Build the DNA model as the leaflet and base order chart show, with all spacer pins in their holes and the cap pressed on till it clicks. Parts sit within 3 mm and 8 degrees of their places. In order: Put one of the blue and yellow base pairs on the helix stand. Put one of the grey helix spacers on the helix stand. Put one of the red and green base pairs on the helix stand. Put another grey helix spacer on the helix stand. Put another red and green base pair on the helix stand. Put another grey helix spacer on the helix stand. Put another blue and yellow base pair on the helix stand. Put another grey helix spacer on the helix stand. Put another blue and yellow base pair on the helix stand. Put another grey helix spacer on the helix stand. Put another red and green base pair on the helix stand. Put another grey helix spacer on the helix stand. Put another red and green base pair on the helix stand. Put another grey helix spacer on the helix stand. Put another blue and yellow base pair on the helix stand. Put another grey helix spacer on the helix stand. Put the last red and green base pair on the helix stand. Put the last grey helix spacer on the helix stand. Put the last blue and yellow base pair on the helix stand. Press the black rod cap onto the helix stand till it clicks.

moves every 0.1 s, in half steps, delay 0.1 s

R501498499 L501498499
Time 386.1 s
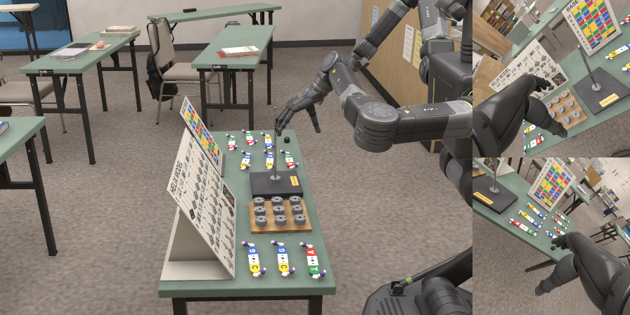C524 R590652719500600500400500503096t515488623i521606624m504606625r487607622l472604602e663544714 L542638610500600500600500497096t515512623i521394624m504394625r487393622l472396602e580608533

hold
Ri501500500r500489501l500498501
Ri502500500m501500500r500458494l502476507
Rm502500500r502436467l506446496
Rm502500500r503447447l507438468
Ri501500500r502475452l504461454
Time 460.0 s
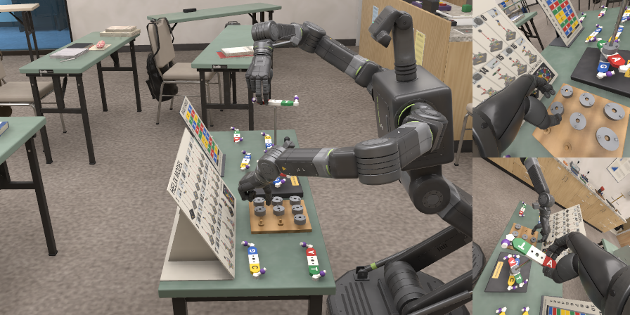C524 R518624643503600499473500404021t515528624i523564625m506563626r490543556l478541551e566592729 L511686590519595525580500440045t515483624i524424625m507423625r490460566l479461560e577620512

hold
R503500503500498500500
R501502504499494501500
R501506504
R503508503
R504508501
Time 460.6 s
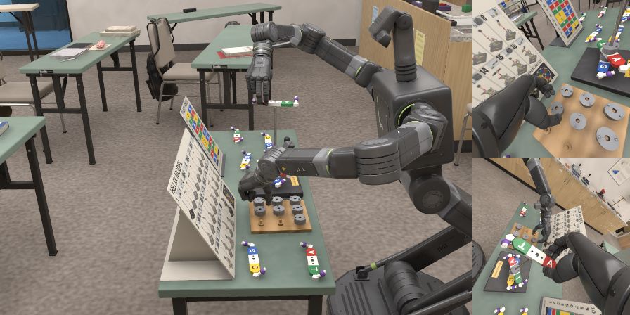C524 R518625643503600498475499403021t515528624i523564625m506563626r490543556l478541551e565593729 L511686590519595525580500440045t515483624i524424625m507423625r490460566l479461560e577620512

R503508500
R501506501
R501506501
R503506503
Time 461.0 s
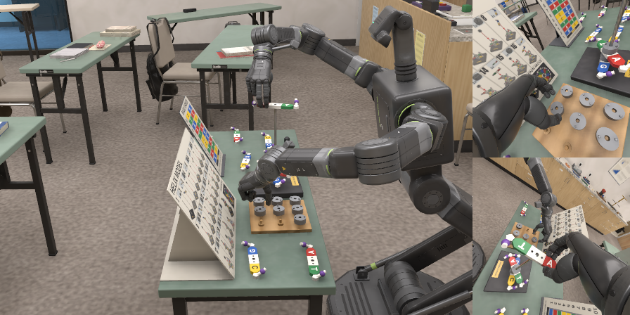C524 R518627643503600498475499403021t515528624i523564625m506563626r490543556l478541551e565594729 L511686590519595525580500440045t514483624i524424625m507423625r490460566l479461560e577620512

R503508503
hold
hold
hold
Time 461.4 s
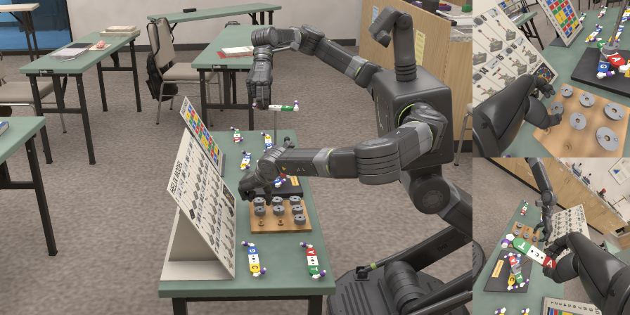C524 R518628643503600498475499403021t515528624i523564625m506563626r490543556l478541551e565595730 L511686590519595525580500440045t515483624i524424625m507423625r490460566l479461560e577620512

R503510500
R501528501
R501550501
R501564501e497522511
R501582501e493530510
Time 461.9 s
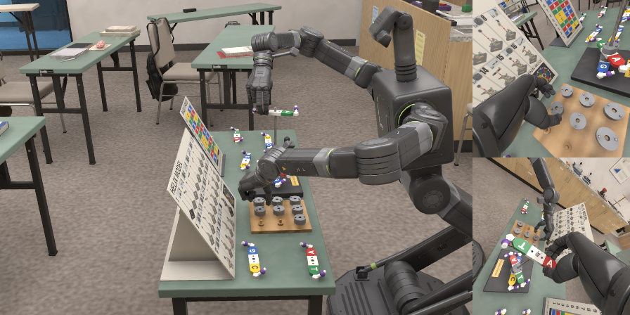C524 R518634643503600498475499403021t515528624i523564625m506563626r490543556l478541551e564597731 L511686590519595525580500440045t515483624i524424625m507423625r490460566l479461560e577620512

R503596503e490538513
R503602503e489544508
R501598501e489544506
R501592501e489542503 L501498501
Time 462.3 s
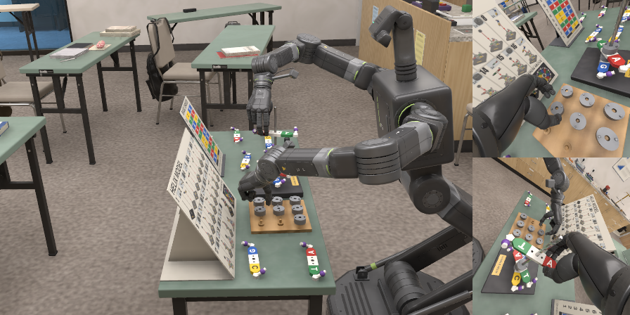C524 R518656643503600499475499403021t515528624i523564625m506563626r490543556l478541551e562607733 L511686590519595525580500440045t515483624i524424625m507423625r490460566l479461560e577620512

R501580501e491536503
R501562501e493530501
R501546501e494522500
R501528501e497512500
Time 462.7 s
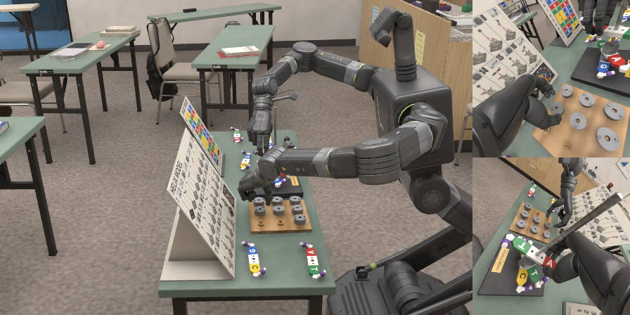C524 R518672643503600498475499403021t515528624i523564625m506563626r490543556l478541551e560613734 L511687590519595525580500440045t515483624i524424625m507423625r490460566l479461560e577620512

R501520501e496508496
R501512501
R501510501
hold
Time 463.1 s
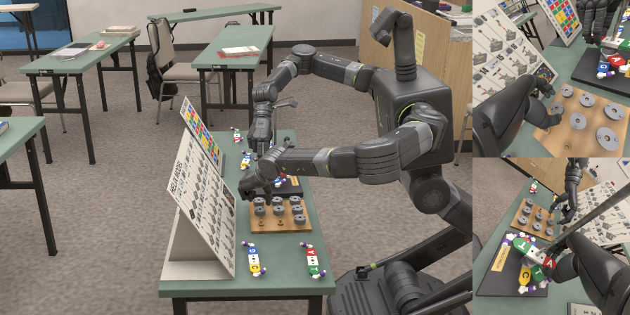C524 R518676643503600498475499403021t515528624i523564625m506563626r490543556l478541551e560614733 L511686590519595525580500440045t515483624i524424625m507423625r490460566l479461560e577620512

R501500501
hold
hold
Rt500511497i500495499m500494498 L501504501499498501500
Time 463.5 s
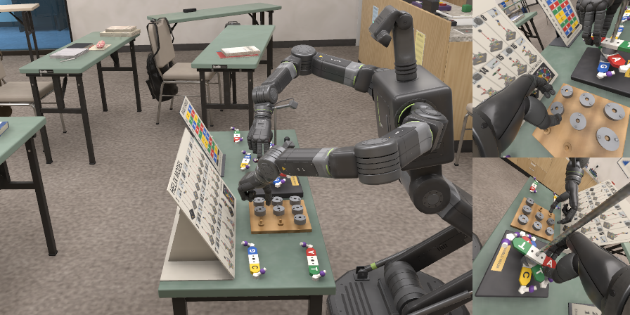C524 R518677643503600498475499403021t515528624i523564625m506563626r490543556l478541551e560614733 L511686590519595525580500440045t515483624i524424625m507423625r490460566l479461560e577620512

Rt501500500i500499500m500499500 L501514501
Rt500499500i500501500m500501500 L503522503
R503500500t500499500i500502500m500502500 L501528501
Rt499499500i500503500m500503500 L501526501
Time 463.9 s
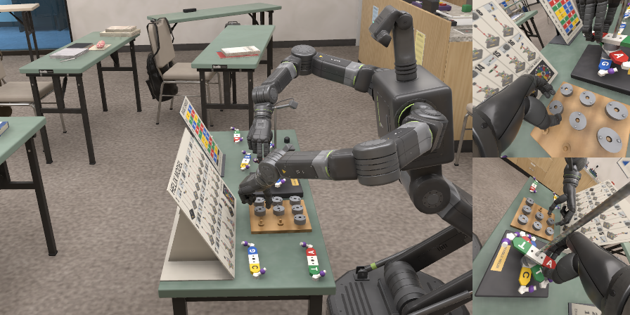C524 R518677643503600498475499403025t516526625i524565625m506565626r490543556l478541551e560614733 L511691590518595525580500441045t515483624i524424625m507423625r490460566l479461560e576622512

R503494500t499498500i500503500m500503500 L503520500t500497500i500503500m500503500
R503472500t500493500i500507500m500508500r500499504l500499502 L503514500t500495500i500505500m500505500
R503450503503500500500t500495500l500498505 L503508500t500495500i500505500m500505500e497496503
R501442513r500498507l500499504 L501502501t500495500i500505500m500505500e497496503
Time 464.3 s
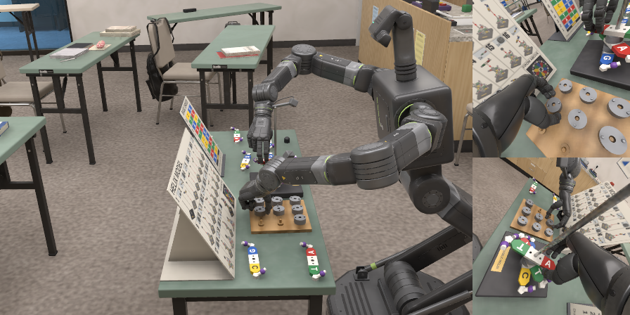C524 R518674643503600498475499403033t515522625i524570625m506570626r490542557l478541552e560614733 L511695590518595525580500441038t515480624i524427625m507427625r490460566l479461560e576623513

R500444528 Lt500496500i500505500m500505500e499496501
R495462558r500500504l500500502 Lt500496500i500505500m500505500
R492484583r500500502 Lt501500500i500505500m500501500
R497502585499502499500r500500502e536514548 Lt501496499i500502499m500502499
